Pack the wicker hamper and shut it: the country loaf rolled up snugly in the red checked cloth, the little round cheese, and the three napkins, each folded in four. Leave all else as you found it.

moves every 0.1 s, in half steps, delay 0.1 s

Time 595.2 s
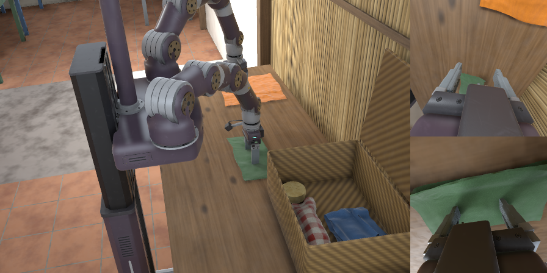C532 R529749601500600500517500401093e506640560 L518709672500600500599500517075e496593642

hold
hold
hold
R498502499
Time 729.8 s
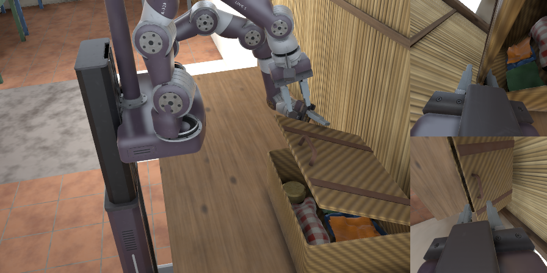C532 R553636496522598502597478508036e481543499 L585686548555506416466593484030e529619596

R515540503499500509500
R518544503499500509500
R518546503499500509500
R516548501499500509500
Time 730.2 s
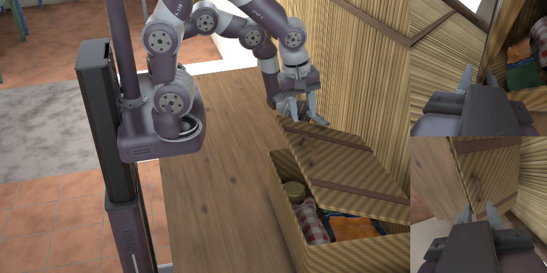C532 R557646496515599501599485508036e493546499 L585686548554506416465592484030e529619596

R515546503500500507500
R513542502499500504500
R509538501501500503500
R504534501
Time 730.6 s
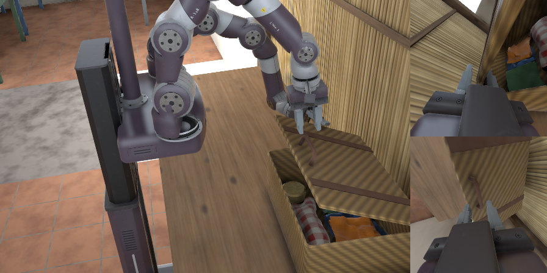C532 R560656497510600501599490508036e503551498 L585686548554506416465592484030e529619596

R502532501
R500530500498500499500e529510500
R499530502
R502530501
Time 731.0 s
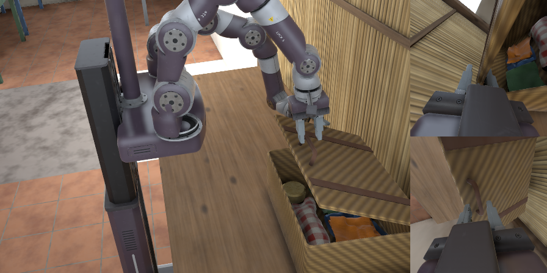C532 R561663497510600501599490509036e509553498 L585686548554506416466593484030e529619596

R502528501
R500520500
R497514501
R499508502
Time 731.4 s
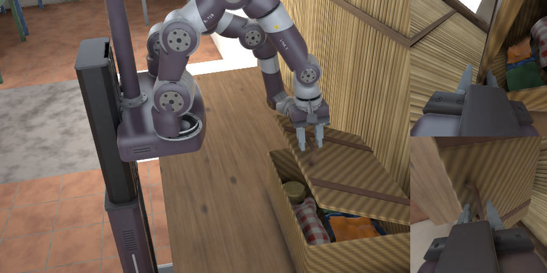C532 R561668497510600501599490509036e512555498 L585686548554506416465592484030e529619596

hold
R497500501
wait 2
R499500502500500500497
R502502501500500500493
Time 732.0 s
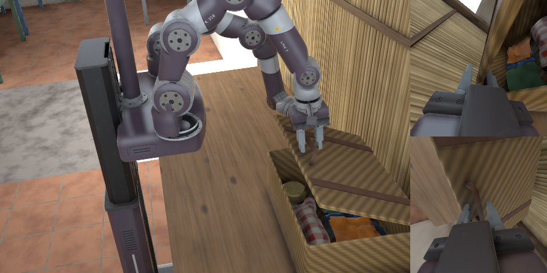C532 R561669497510599501599490509036e513556498 L585686548554506416465592484030e529619596

R502504501
R499504502
hold
hold
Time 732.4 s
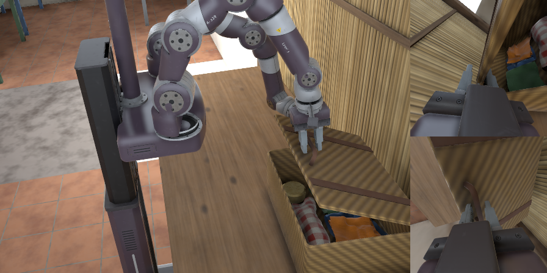C532 R562670497510600501599490509029e514557498 L585686548554506416465592484030e529619596

R497498501500500500471
hold
R497498501500502500500
hold
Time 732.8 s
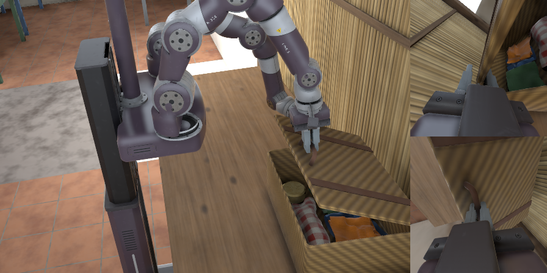C532 R562670497510600501599490510012e514557498 L585686548554506416465592484030e529619596

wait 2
L495498504
L492498509
L487498515498500499503
L484498520
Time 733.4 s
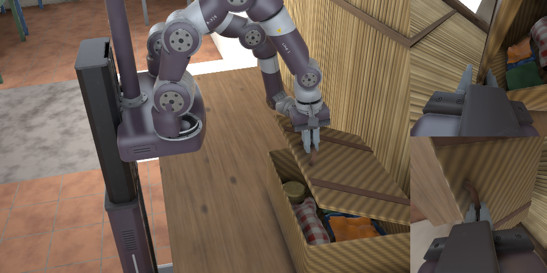C532 R562670497510600501599490510012e514557498 L584686549555506416466593484029e529619597

L482498526
L481498528
L480498530
L480498530500502500504
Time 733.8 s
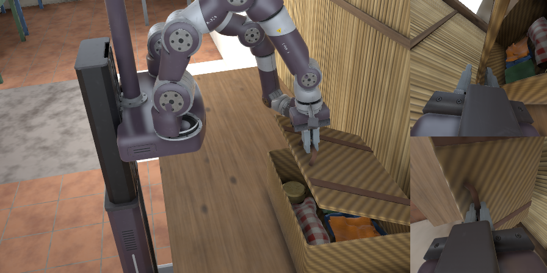C532 R562670497510600501599490510012e514557498 L580686554555505416466593483032e528618602

R497498501 L481498528
R496498499 L482498526500500500505
R493504500 L482498526
R488508499501504503500 L482496526500500500507
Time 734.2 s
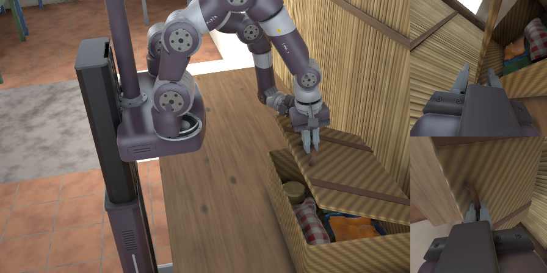C532 R562670497510600501599490510012e514557498 L577686560554505416466592484041e527617606

R486514500 L482494526
R483518500501504506500 L483494527500500500507
R481522499501504506500 L483496527
R481522499501504506500 L485494529500500500507
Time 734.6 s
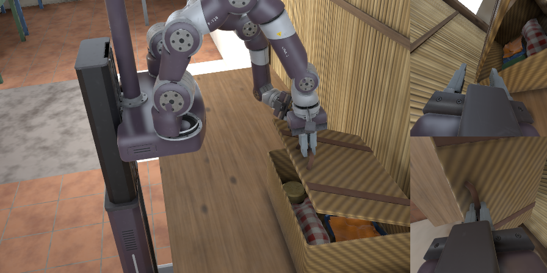C532 R560674497508600500599492510012e515558498 L573686566555506416466592484055e525616611

R483522500501504506500 L486494527
R483520500501504506500 L487494525500502500510
R483520500501504506500 L488492528
R483522500501504506500 L487490533498500499511
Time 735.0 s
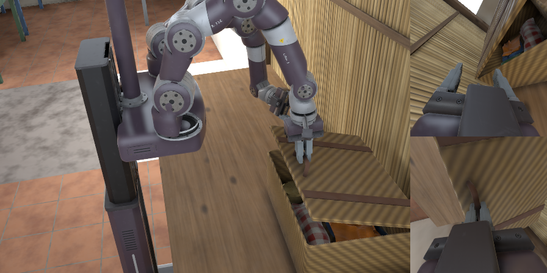C532 R557680496505600499599495510012e519562498 L571685572554506416465592484072e523615617

R484522501503506507500 L489490534
R484522501503506507500 L489490534500500500508
R484524501501504506500 L490490529
R484522501501504506500 L492492526500500500503
